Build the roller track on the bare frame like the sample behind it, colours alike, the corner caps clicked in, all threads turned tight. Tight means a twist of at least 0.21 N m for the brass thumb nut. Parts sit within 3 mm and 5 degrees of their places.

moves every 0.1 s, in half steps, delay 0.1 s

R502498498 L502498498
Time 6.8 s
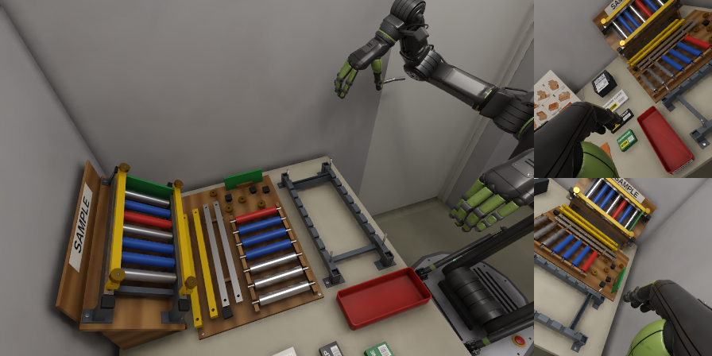C544 R563610447500600501403500475096t515488623i521606624m504606625r487607622l472604602e625613493 L599614339500600501597500524096t515512623i521394624m504394625r487393622l472396602e660591282

R502494498 L502494498
R502482498e500486500 L502484498e500486500
R504468499e500470500 L504470499e500472498
R505456497e500460500 L504458499e500460500
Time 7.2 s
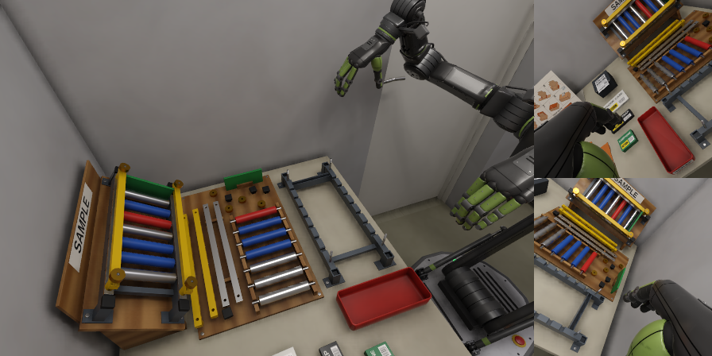C544 R563608448500600500403500475096t515488623i521606624m504606625r487607622l472604602e625612493 L598612339500600501597500524096t515512623i521394624m504394625r487393622l472396602e660590282

R505448497e499456496 L503450496e500456502
R502448498e497456495 L502450498e500456502
R502452498e498458498 L502452498e498458502
R502458498e500458500 L502456498e498460500
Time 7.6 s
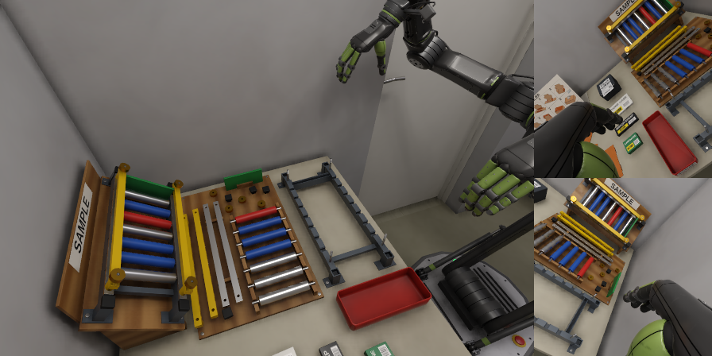C544 R563597447500600500403500475096t515488623i521606624m504606625r487607622l472604602e625603492 L599601339500600501597500524096t515512623i521394624m504394625r487393622l472396602e660581282

R502458498e502458502 L504458499e500460500
R504458499e500460500 L504460499e500460500
R504456499e498460498 L504456499e500460500
R504458499e498460500 L502458498e500460500
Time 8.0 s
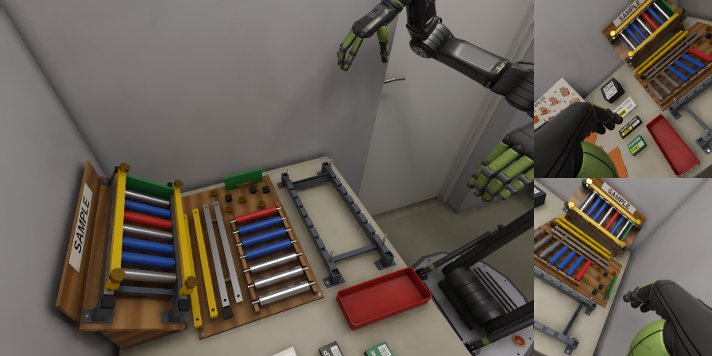C544 R563588447500600500403500475096t515488623i521606624m504606625r487607622l472604602e625593492 L599592339500600500597500524096t515512623i521394624m504394625r487393622l472396602e660572282

R502458498e500460500 L502460498e498460500
R502456498e500460500 L502458498e498460500
R502458498e500460500 L504458499e500460500
R504466499e502464502 L504466499e500464498
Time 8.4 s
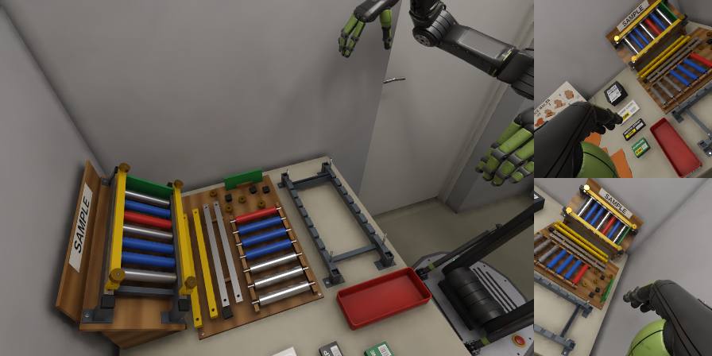C544 R563579447500600500403500475096t515488623i521606624m504606625r487607622l472604602e625584492 L598583339500600501597500524096t515512623i521394624m504394625r487393622l472396602e660563282

R504476499e501474504 L504478499e499474496
hold
hold
hold
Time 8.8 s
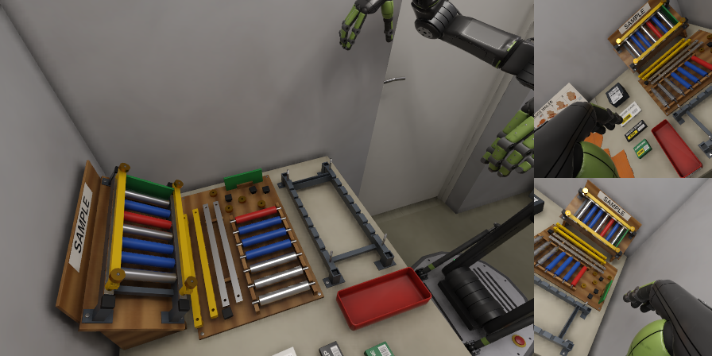C544 R563576447500600501403500475096t515488623i521606624m504606625r487607622l472604602e625579493 L598580339500600501597500524096t515512623i521394624m504394625r487393622l472396602e660557282

hold
hold
B500502500
B499511500
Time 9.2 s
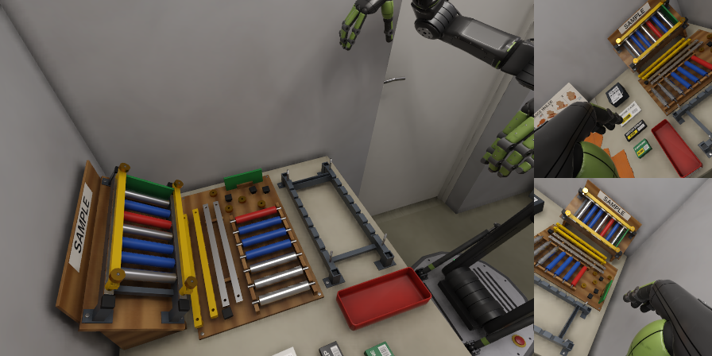C544 R563575447500600500403500475096t515488623i521606624m504606625r487607622l472604602e625579493 L599580339500600501597500524096t515512623i521394624m504394625r487393622l472396602e660557282

B499522500
B499527500
B499521500
B500509500
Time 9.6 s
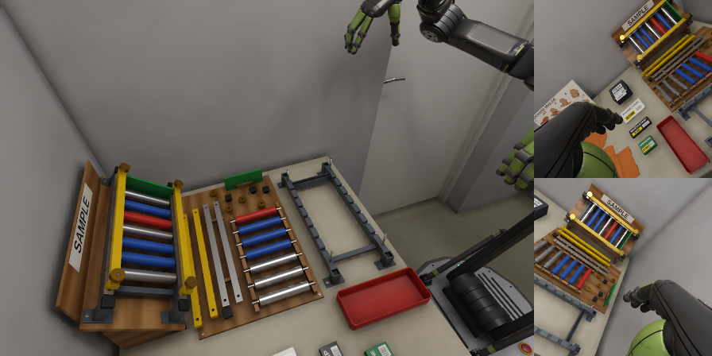C544 R566575438500600501403500475096t515488623i521606624m504606625r487607622l472604602e627579485 L601580329500600501597500524096t515512623i521394624m504394625r487393622l472396602e663557273

B506501501
L494496527 B514500503
B522502505
B529504507
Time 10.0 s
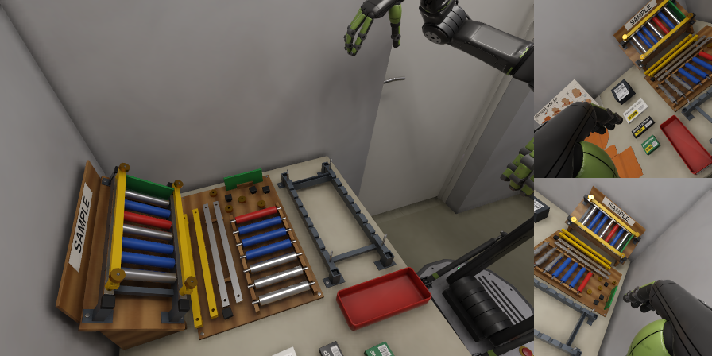C544 R563575438500600500403500475096t515488623i521606624m504606625r487607622l472604602e625579482 L599579329499600500597501525096t515512623i521394624m504394625r487393622l472396602e660557271

B536506510
B541508511
B546509512
B550509513
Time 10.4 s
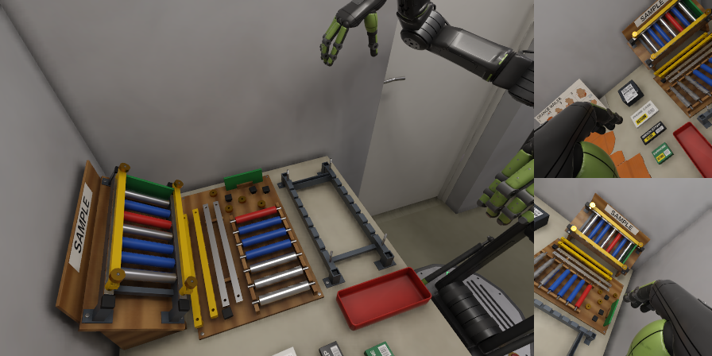C544 R548575425500600501404500472096t515488623i521606624m504606625r487607622l472604602e608579473 L587580318500600501596500528096t515512623i521394624m504394625r487393622l472396602e650557263

B552509513
B553509513
B554509514
B554509514
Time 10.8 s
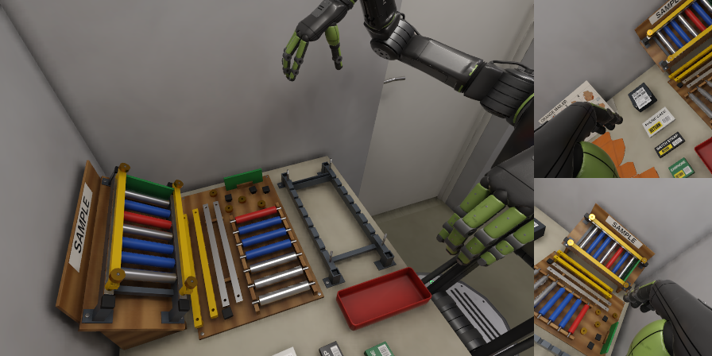C544 R522576409500600500405500468096t515488623i521606624m504606625r487607622l472604602e584579460 L565580303500600500595500532096t515512623i521394624m504394625r487393622l472396602e633557252

B551508513
B547508512
B543508511
B538507510
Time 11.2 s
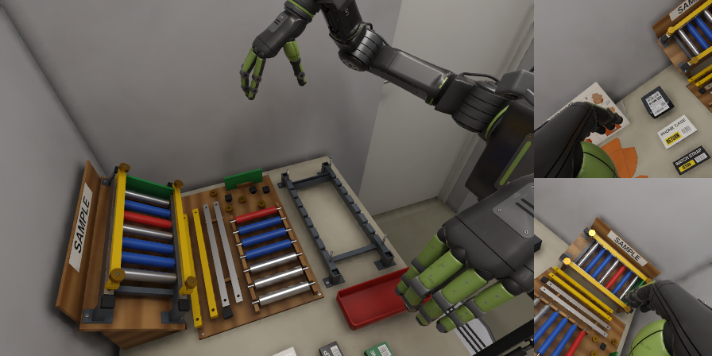C544 R500576391500600501407500464096t515488623i521606624m504606625r487607622l472604602e560579446 L548580288500600501593500536096t515512623i521394624m504394625r487393622l472396602e618557240

B532505508
B525504507
B517503505
B509501502
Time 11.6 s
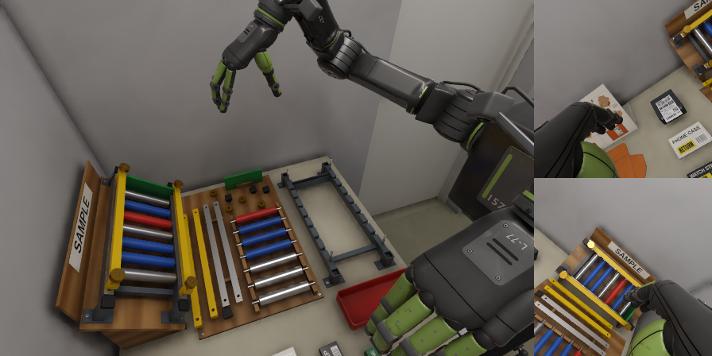C544 R488575381500600501408500462096t515488623i521606624m504606625r487607622l472604602e544579436 L538580279500600501593500538096t515512623i521394624m504394625r487393622l472396602e608557232

hold
hold
hold
hold
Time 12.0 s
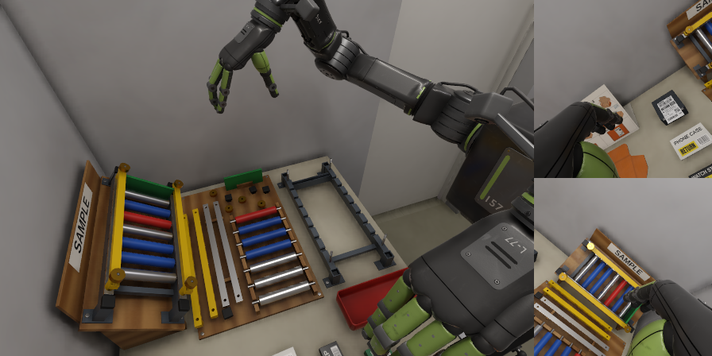C544 R487575381500600500408500462096t515488623i521606624m504606625r487607622l472604602e542579435 L538579279499600500593500538096t515512623i521394624m504394625r487393622l472396602e606557230

hold
hold
hold
hold
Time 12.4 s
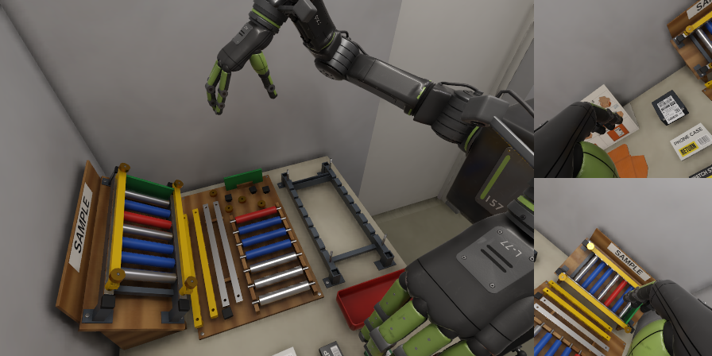C544 R486576381500600501408500462096t515488623i521606624m504606625r487607622l472604602e542579435 L537580278500600501593500538096t515512623i521394624m504394625r487393622l472396602e606557230

hold
hold
hold
Ri501500500r500494501l500499500
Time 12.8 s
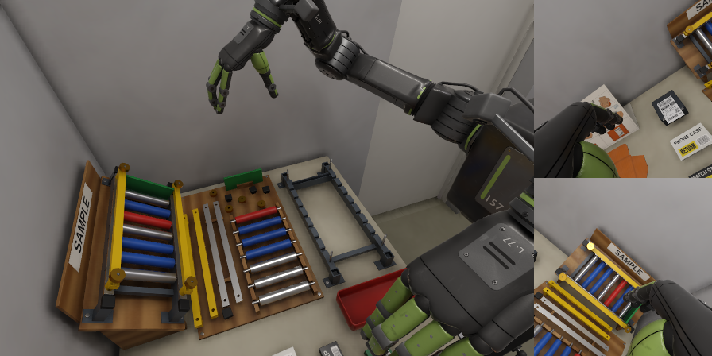C544 R487575381500600500408500462096t515488623i521606624m504606625r487607622l472604602e542579435 L537579278500600500593500538096t515512623i521394624m504394625r487393622l472396602e606557230

Ri502500500m501500500r500467498l502482507
Rm502500500r502438474l505451500
Ri502500500r502445453l507438474
Rr503470452l505457455
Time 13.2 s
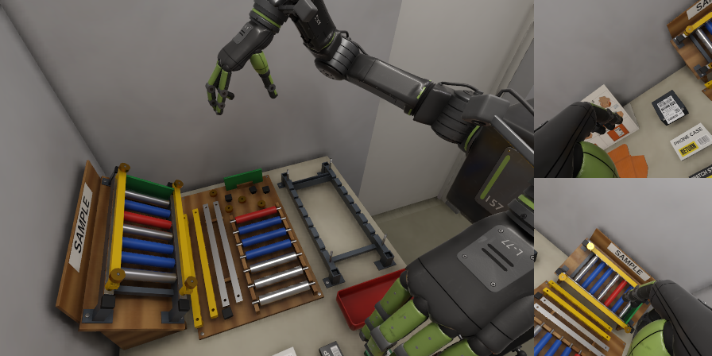C544 R487575381500600500408500462096t515488623i523605624m505606625r487570618l474582609e542579435 L537580278500600501593500538096t515512623i521394624m504394625r487393622l472396602e606557230

Rr501493472l503484459
Rr500499491l500499480
Rr500500498
R503498497r500500498l501500498
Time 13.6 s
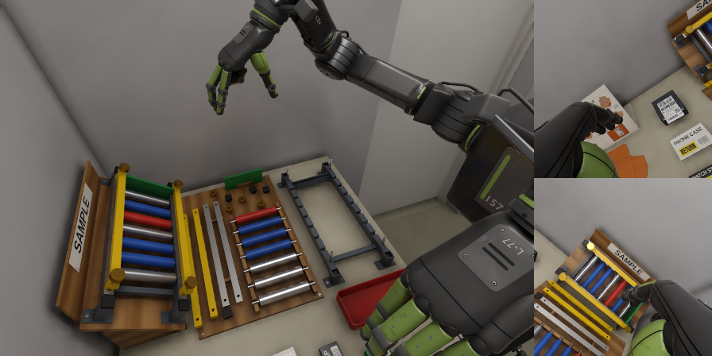C544 R487575381500600500408500462096t515488623i524605624m506606625r490539570l478538562e542579435 L537580278500600500593500538096t515512623i521394624m504394625r487393622l472396602e606557230

R504500495498500499500l501501499
R503502488494500498500r500500498
R506502481488502497500r500500498
R506506473483502495500
R506508464478502491500
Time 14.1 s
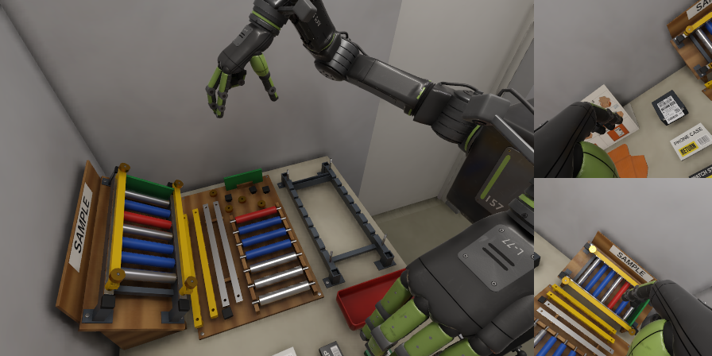C544 R487576378501600496407500462096t515488623i524605624m506606625r490540568l479539560e542580435 L537580278500600500593500538096t515512623i521394624m504394625r487393622l472396602e606557230

R510510457472504488500r500501499
R513508450467506484500
R516506446462506481500
R519506441459506478500e502514507
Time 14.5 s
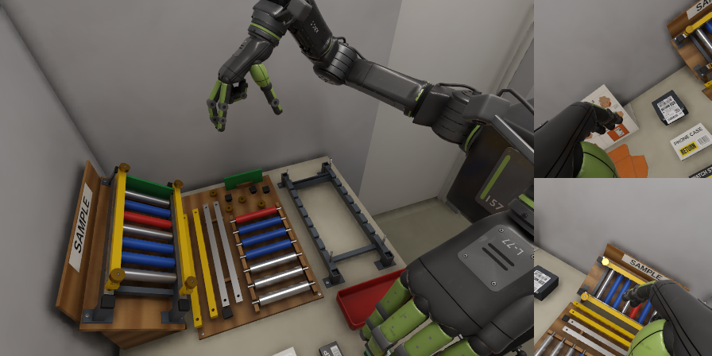C544 R488578370508597479407500464096t515488623i524605624m506606625r490540567l479539560e541583435 L537580278500600500593500538096t515512623i521394624m504394625r487393622l472396602e606557230

R522502440454510472500e504518509
R526496439450512465500
R529492438448512456500
R530486440444512448500
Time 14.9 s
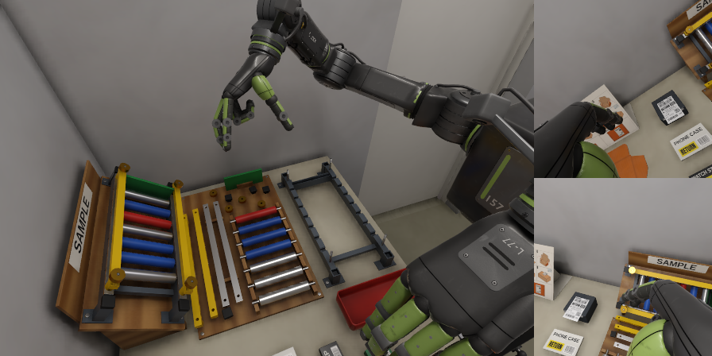C544 R494579354527578443405510470096t515488623i524605624m506606625r490540566l479539560e541587436 L537579278500600500593500538096t515512623i521394624m504394625r487393622l472396602e606557230

R529478444442514441500
R527470452442516433500
R522464461443516425500
R515460471441514416500
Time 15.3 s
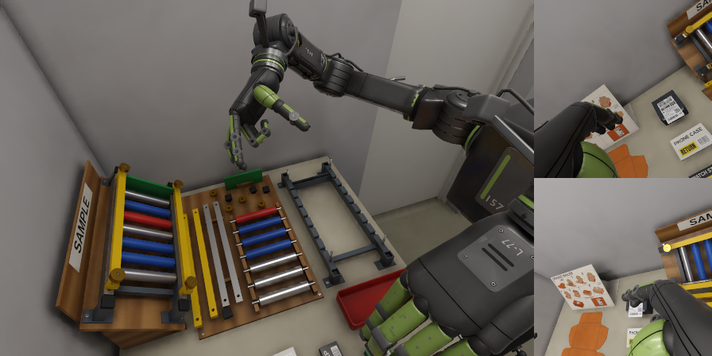C544 R499574342543538418411535470096t515488623i524605624m506606625r490540566l479539560e541594437 L537580278500600501593500538096t515512623i521394624m504394625r487393622l472396602e606557230

R506460481441514410500
R494462492443512402500
R480468503445510394500
R469476512446508391500
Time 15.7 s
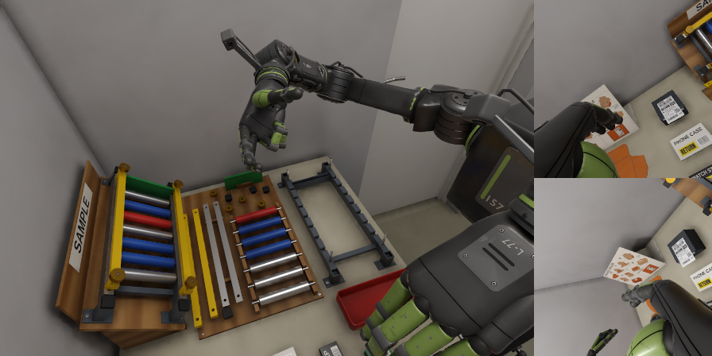C544 R500562337531463412449571452096t515488623i524605624m506606625r490540566l479539560e544600440 L537580278500600501593500538096t515512623i521394624m504394625r487393622l472396602e606557230

R459486519446506386500
R450500527445504382500e514532510
R445518532444502379500e516532511
R442538535444500377500e519528514
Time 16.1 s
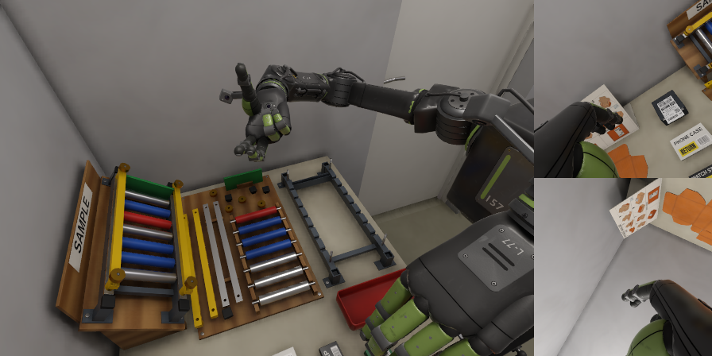C544 R489558342474427437510563423096t515488623i524605624m506606625r490540566l479539560e547606443 L537580278500600501593500538096t515512623i521394624m504394625r487393622l472396602e606557230

R444554536444498377500e519524514
R448570535442500379500
R454584535441502381500
R465598534440504383500
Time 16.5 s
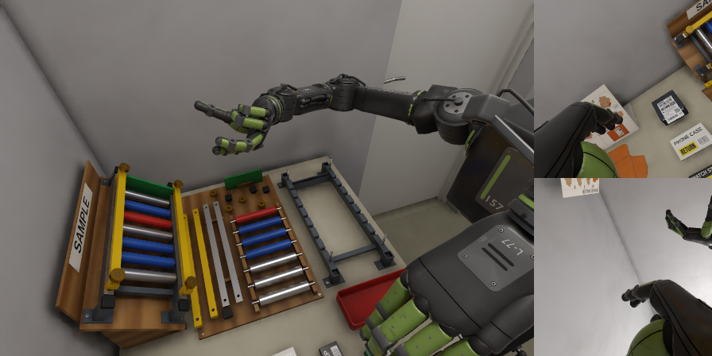C544 R473571351416460463541498409096t515488623i524605624m506606625r490540566l479539560e551611446 L537580278500600501593500538096t515512623i521394624m504394625r487393622l472396602e606557230

R475608530440508383500
R485618529442514385500e518512511
R495626530443520388500e518510511
R506628531446528393500
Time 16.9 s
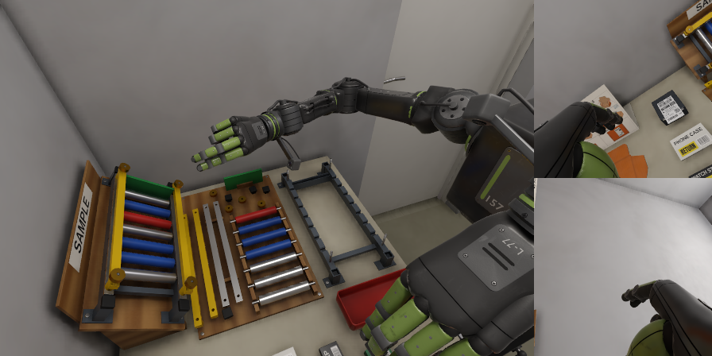C544 R466598359409530472502435424096t515488623i524605624m506606625r490540566l479539560e555615449 L537580278500600501593500538096t515512623i521394624m504394625r487393622l472396602e606557230

R513622533458534402500
R520612533472534417500
R524600532485534431500e505518497
R526588533496530443500e504528493
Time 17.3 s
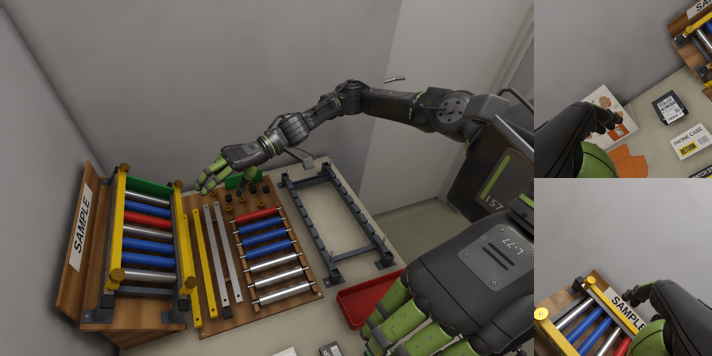C544 R469625365439574471443434451096t515488623i524605624m506606625r490540566l479539560e559617451 L537580278500600500593500538096t515512623i521394624m504394625r487393622l472396602e606557230

R526574531503524453500e500524492
R525564530509520461500e498522491
R525554528513514468500e497522489
R526544526514510473500e497518489
